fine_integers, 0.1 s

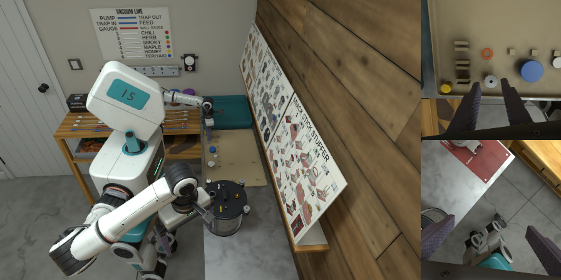R 359 -338 1294, 0 0 -100, -72 -70 0, 128. L 273 564 908, 0 0 -100, 36 -93 0, 36. Base. Camera 481 -702 1997, -11 75 -66, 99 15 -1
35884,-33794,129443,28925,-12238,6,12800,27316,56424,90832,-30889,-5706,13,3632,0,0,0

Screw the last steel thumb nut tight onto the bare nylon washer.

35910,-33766,129455,28923,-12236,8,12800,27265,56415,88825,-30883,-5702,34,3632,8,-2,1
